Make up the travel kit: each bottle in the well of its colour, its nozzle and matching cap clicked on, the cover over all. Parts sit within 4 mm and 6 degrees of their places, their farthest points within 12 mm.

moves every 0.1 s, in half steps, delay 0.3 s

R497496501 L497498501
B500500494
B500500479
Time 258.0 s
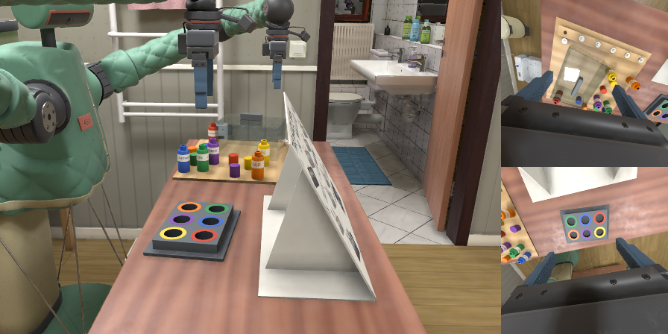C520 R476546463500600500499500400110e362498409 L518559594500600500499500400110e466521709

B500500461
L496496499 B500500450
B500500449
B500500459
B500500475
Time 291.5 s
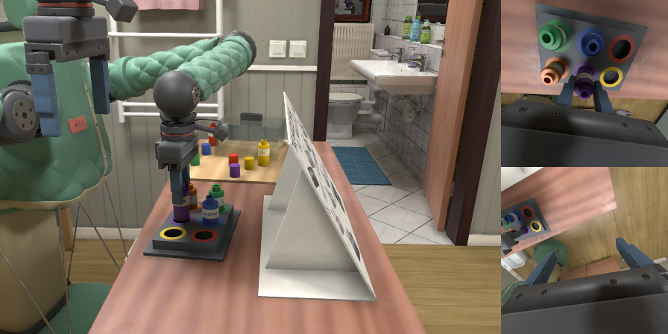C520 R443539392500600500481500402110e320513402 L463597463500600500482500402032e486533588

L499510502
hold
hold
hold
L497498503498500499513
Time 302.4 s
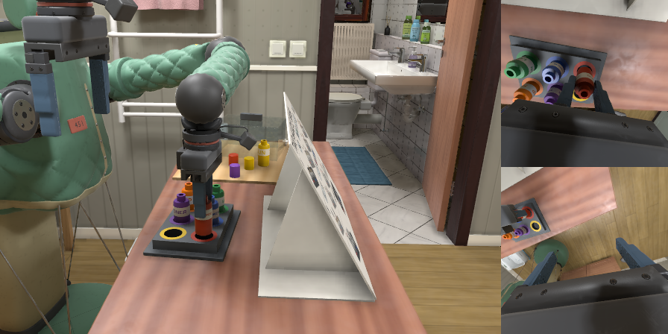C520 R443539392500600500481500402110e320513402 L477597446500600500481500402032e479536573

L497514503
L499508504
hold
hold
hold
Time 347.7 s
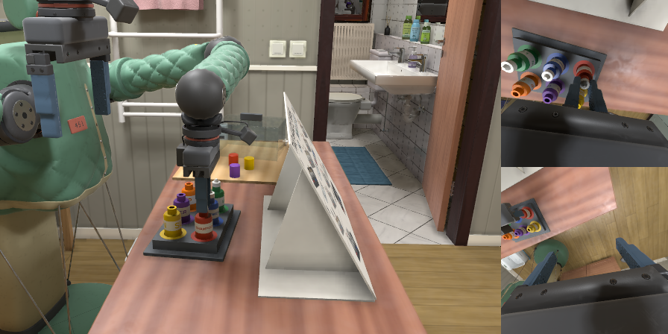C520 R443539391500600500481500402110e320513402 L477594446500600500490500400016e479535573

L499492504
L498478506
L499464510
L500450527498502499500
L502446547
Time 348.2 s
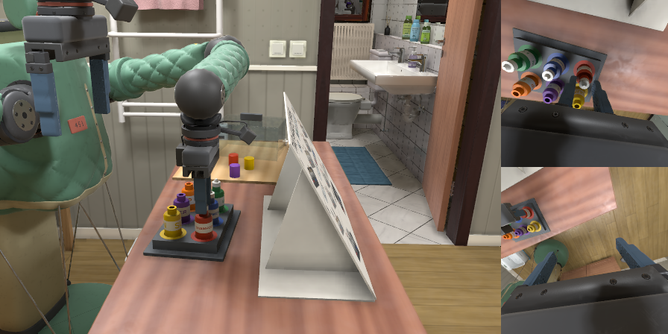C520 R443539392500600500481500402110e320513402 L476594446500600501490501400029e479535573

L507454576500502500500e524480556
L509470594e531486571
L513480607499502502500e536490583
L515488610499504502500
L516492611
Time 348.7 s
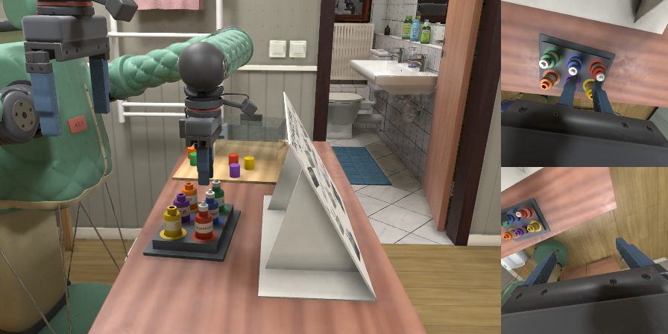C520 R443539392500600500481500402110e320512402 L477583458501600500489500401029e482529582

L519494609502502501500
L521494608502502501500e524504588
L525494611502504501500e520502593
L526494607e516506592
L530494609500502500500e514510593
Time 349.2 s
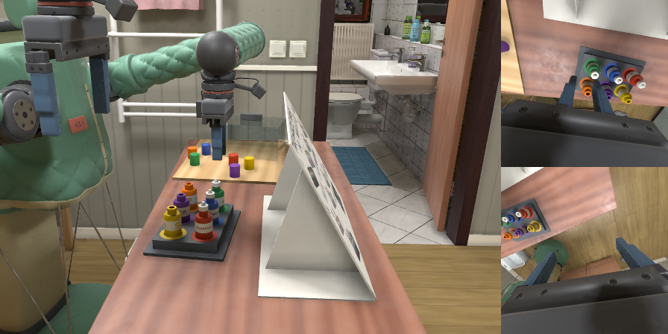C520 R443539392500600500481500402110e320513402 L482580486500600500486500401029e492527610

L534492608500502500500e510512592
L537492607502504501500e506512590
L537494605e502514589
L539494601500502500500e499514586
L542492602500502500500e497516587
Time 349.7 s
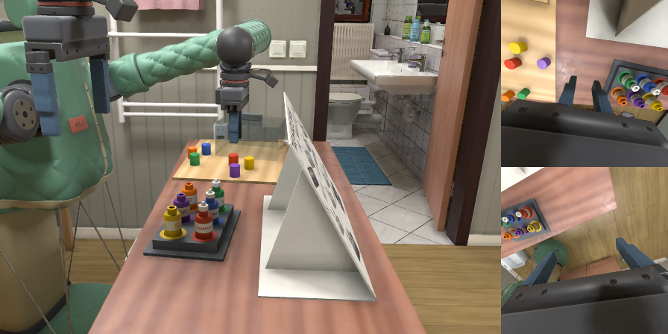C520 R443539392500600500481500402110e320513401 L491579514500600500484500401029e496526638

L543492600e494518582
L547492600502504501500e491518579
L550494598e488516576
L552494597500502500500e486518573
L553494595500502500500e485520571
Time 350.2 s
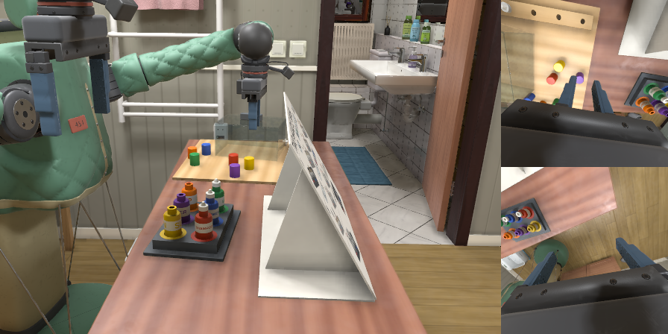C520 R443539392500600500481500402110e320513401 L502578540500600500482500402029e494529664

L556500594500504500500e485522566
L558508593e484524562
L559522591500502500500e486530556
L557536584501502498500e488536551
L549558569501502498500e491538539
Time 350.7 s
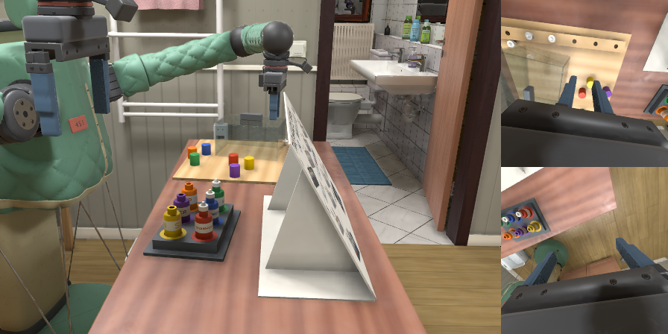C520 R443539392500600500481500402110e320513401 L517578565500600500478500402029e490533687

L539574555500502500500
L526576538
L514572521
L505554510
L499536504
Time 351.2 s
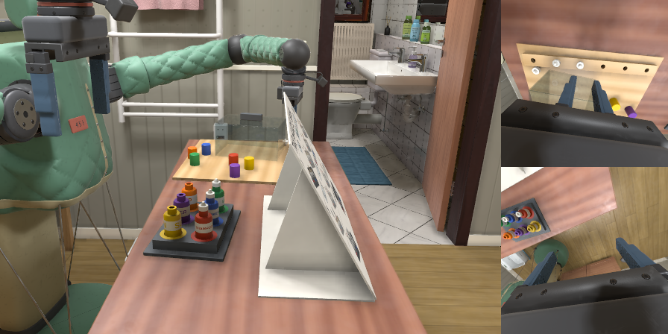C520 R443539392500600500481500402110e320514401 L529590582500600499477499403029e486542701

L497516501
hold
hold
hold
L499506502
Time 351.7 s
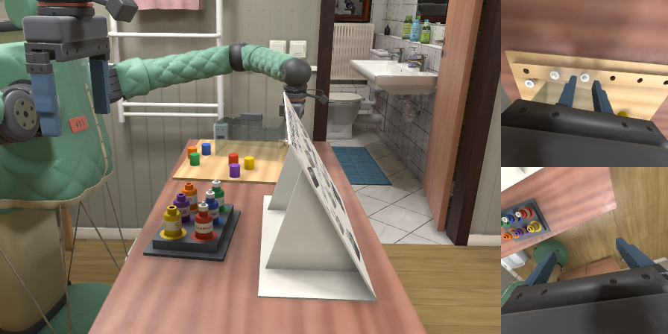C520 R443539392500600500481500402110e320514401 L531603585500600500477500403029e486549703

L499518502
L497526501e508512488
L497524501e508510488
L497518501e505506491
L499510502e506506489
L499502502e505506491
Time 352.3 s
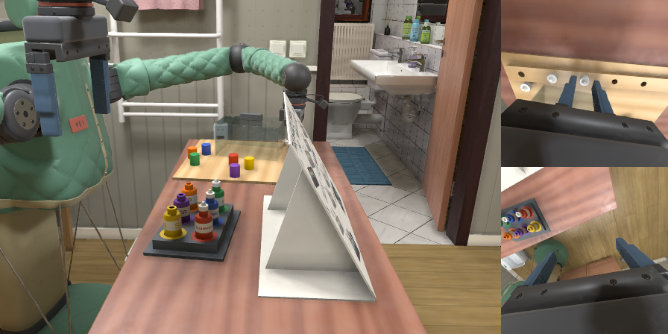C520 R443539392500600500481500402110e320513401 L531608585500600500477500403029e486550703

Le505502491
L497498503500500500471
hold
hold
hold
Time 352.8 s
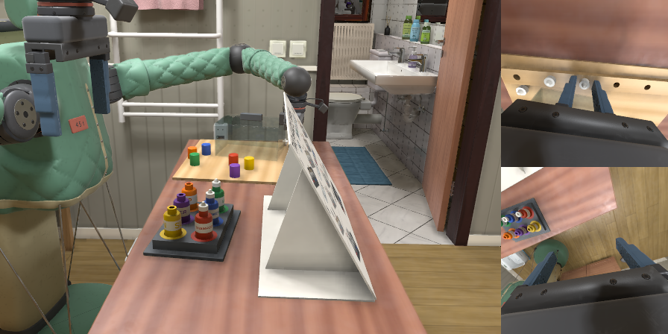C520 R443539392500600500481500402110e320514401 L532610585500600500477500403029e486551703

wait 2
L499494502
L499478502
L497458501
L493432496
L489412488
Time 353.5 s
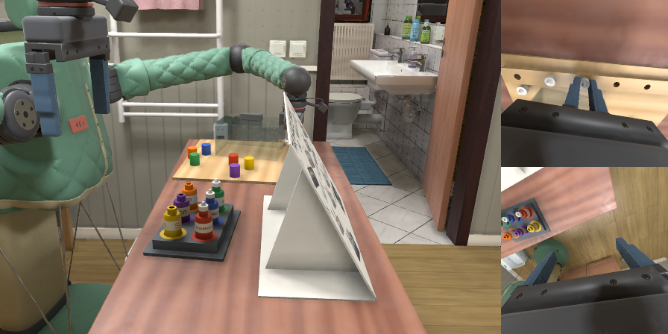C520 R443539392500600500481500402110e320514401 L532609585500600500477500403016e486550703

L480404472
L471406455e513454454
L460424436e518454439
L448438420
L441464411
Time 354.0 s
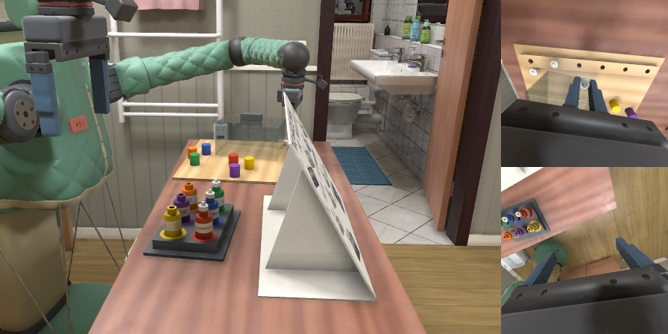C520 R443539392500600500481500402110e320514401 L529590580500600500477500403016e486543701

L439482409500500500500
L440496407e525486411
L438502406e523488411
L436504405e522492406
L438506406e519494403
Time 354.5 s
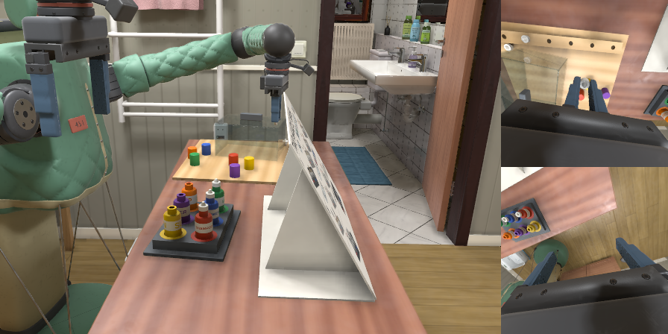C520 R443539391500600500481500402110e320513401 L515579558500600500477500403016e491534684

L438506406e516496400
L437506404e513496395
L437504404
L438506406
L438506406
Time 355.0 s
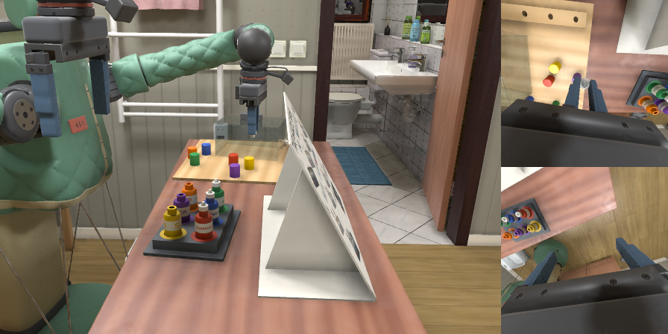C520 R443539392500600500481500402110e320513401 L498581532500600501477501403016e495530661

L438506406e497498394
L438506406e492498390
L438506406e489502387
L440508407e485506390
L439510409
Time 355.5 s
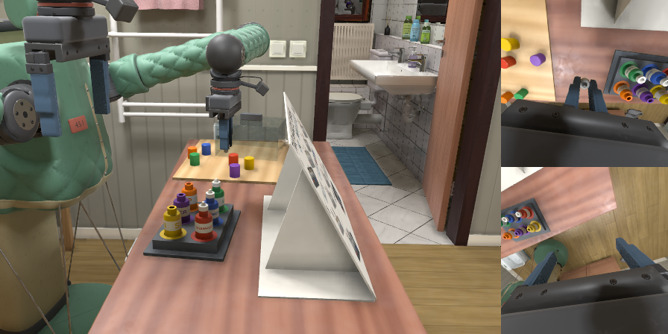C520 R443539392500600500481500402110e320513401 L482583506500600500477500403016e496528635

L448512422
L457512438
L474514462
L487512483
L495506496
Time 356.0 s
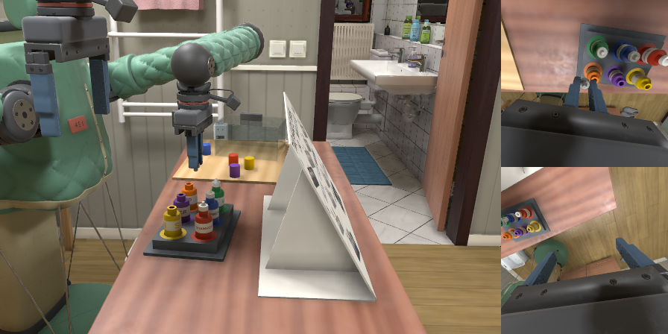C520 R443539391500600500481500402110e320513402 L468587483500600501477501403016e492528609

hold
hold
hold
L499504504
L499512504
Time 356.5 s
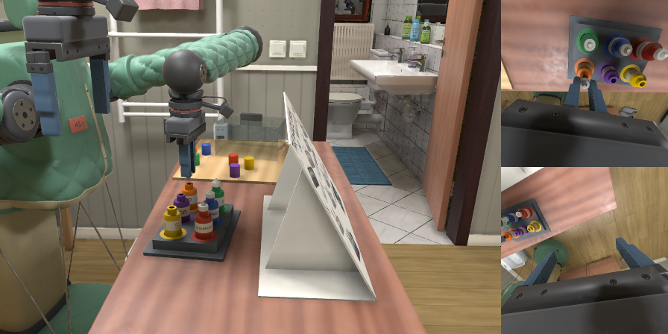C520 R443539392500600500481500402110e320513402 L465589479500600500477500403016e491530603

L499514504
L499510502
L499508502
L497508501e498506487
hold
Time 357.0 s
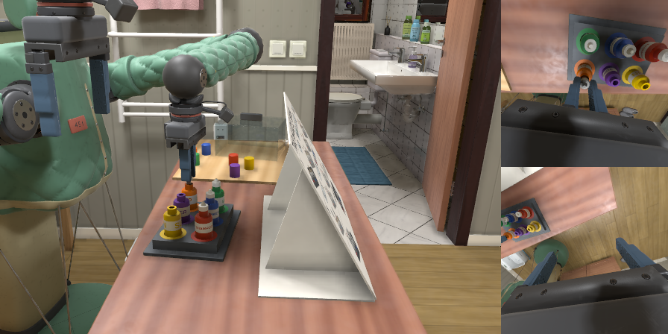C520 R443539392500600500481500402110e320513402 L465592479500600500477500403016e491531603

hold
hold
L499508502
L497512503
L497514503
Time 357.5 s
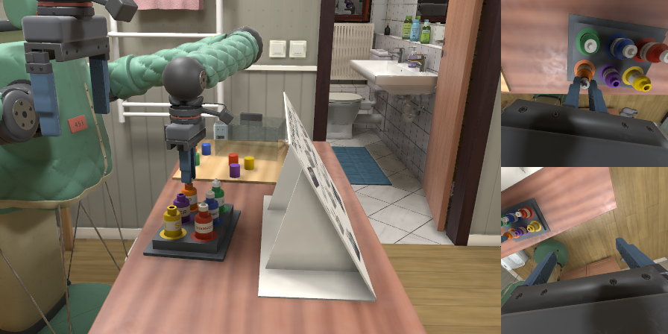C520 R443539392500600500481500402110e320513401 L465592479500600500477500403016e491531602

L497516501
L497518501
L497520501
L497520501
L497518501
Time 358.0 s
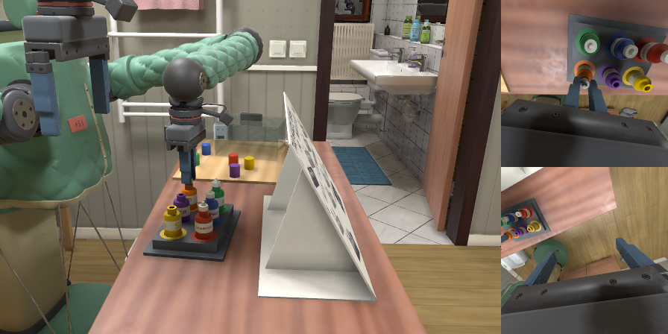C520 R443539392500600500481500402110e320513401 L465593479500600500477500403016e491531602

L499520504
L499522504
hold
hold
L499510502
L497500503
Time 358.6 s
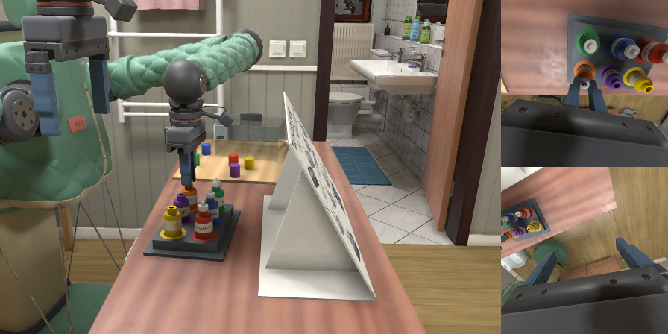C520 R443539392500600500481500402110e320513401 L465594479500600500477500403016e491532602

L497498503
L497498503501500498513
hold
hold
hold
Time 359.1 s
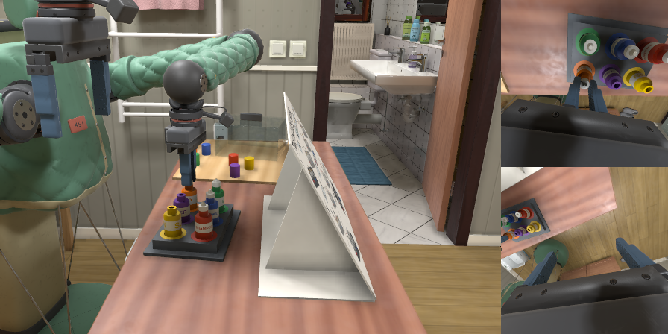C520 R443539391500600500481500402110e320513401 L465594478500600500477500403016e491532602

L499494504
L500480506
L504464512
L513452530499500502500
L524446550e506484540
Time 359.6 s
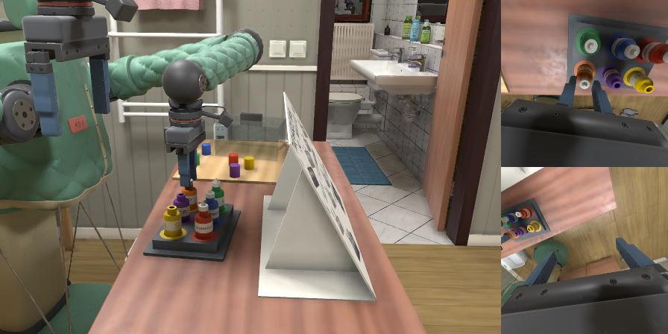C520 R443539392500600500481500402110e320513402 L465594479500600501477501403029e491532602

L538454571e511486563
L547464587499500502500e515496576
L550476596e518508586
L552484599501500503500e516512585
L551492595e513514582
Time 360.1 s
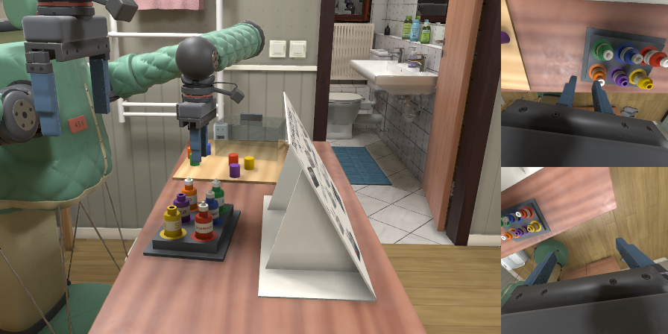C520 R443539392500600500481500402110e320513402 L472583490500600500477500403029e492527613

L550494596501500503500e510516585
L549496594501500503500e507518582
L550496596501500503500e503518581
L552498599501500503500e500518582
L552498599501500503500e497518581
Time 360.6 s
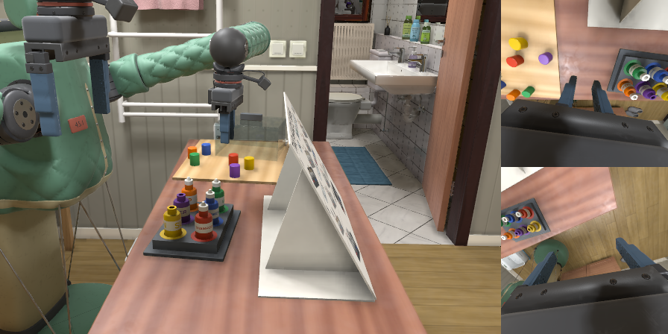C520 R443539392500600500481500402110e320513401 L486580515497600500477500403029e496528639

L552496597501500503500e495522578
L550498596e492520575
L552498599501500503500e489520578
L550496596e487520572
L552496597501500503500e485522571
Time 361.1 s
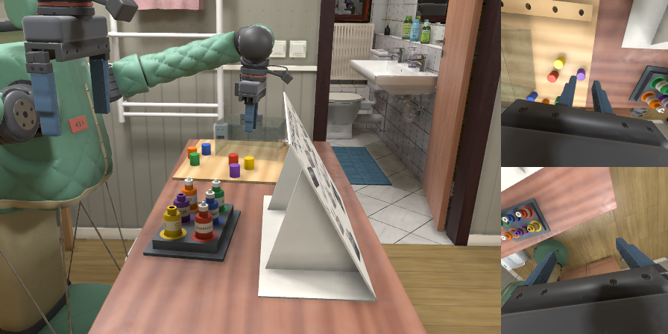C520 R443539392500600500481500402110e320513401 L500580541495600501477500403029e495532664

L552496597e483518566
L552498599501500503500e481516563
L552496599e480516561
L550496596501500503500e480514555
L549500594
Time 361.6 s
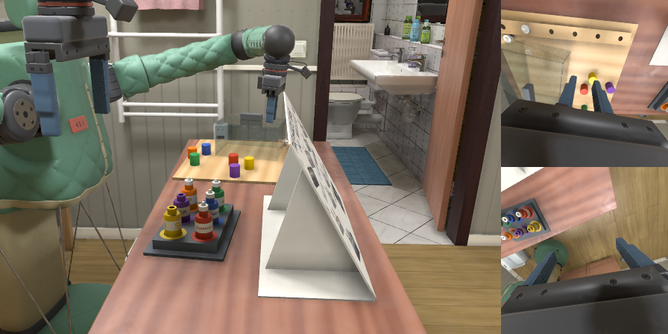C520 R443539392500600500481500402110e320513401 L514580566493600502477500403029e491536686

L547510587
L542526579501500503500
L533548566
L524568548e495534522
L515576530e501536511
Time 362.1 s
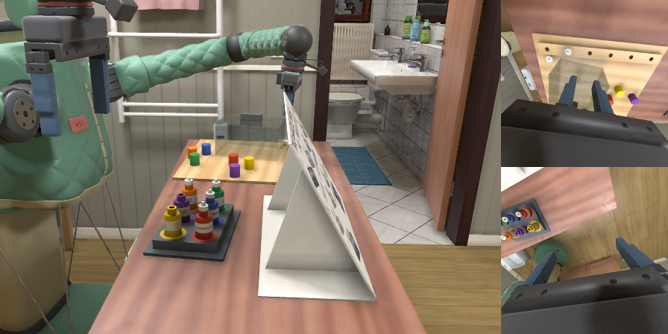C520 R443539392500600500481500402110e320514401 L528581590491600502477500403029e484540704

L508574520e502532507
L501556509e504526499
L499534504e506518496
L497516501e506514494
hold
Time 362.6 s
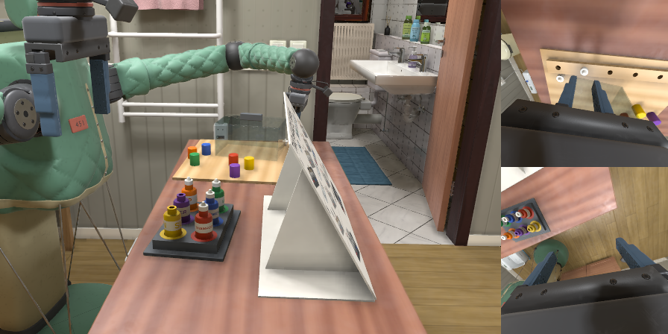C520 R443539392500600500481500402110e320514401 L533599600490599503477500403029e482549711

hold
hold
L497508503
L497518503
L497526503
L499526502
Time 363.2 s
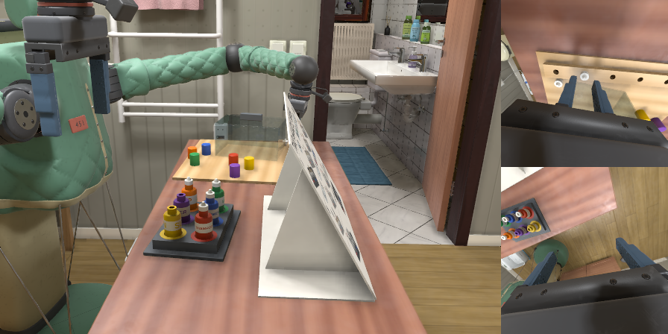C520 R443539392500600500481500402110e320514401 L533603600490599503477500403029e482551712

L499520502
L499510502
hold
hold
L497498501500500500471
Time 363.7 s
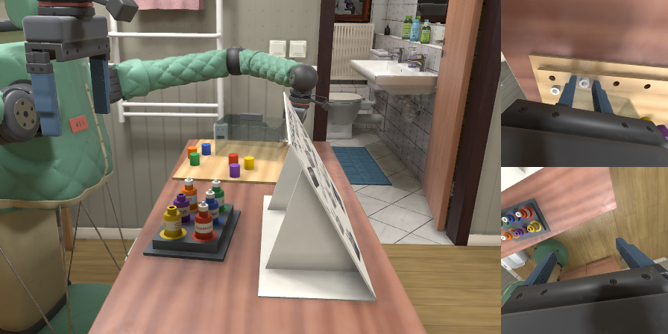C520 R443539392500600500481500402110e320514401 L533609600490599503477500403029e482554712

hold
hold
hold
L499494504
L499480504
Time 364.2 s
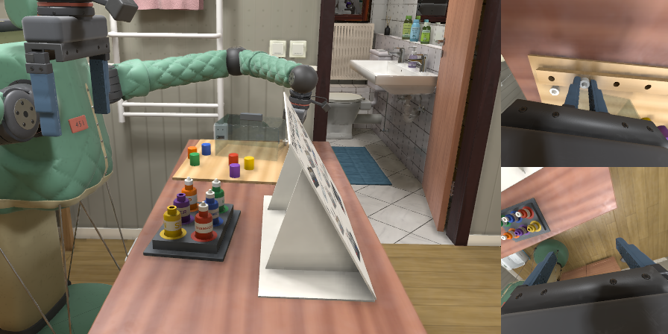C520 R443539392500600500481500402110e320514401 L533610600490599503477500403016e482554712

L497458501
L497432497e504472487
L492412491e507464479
L486400479e509456471
L480402466e512456464
L471404446
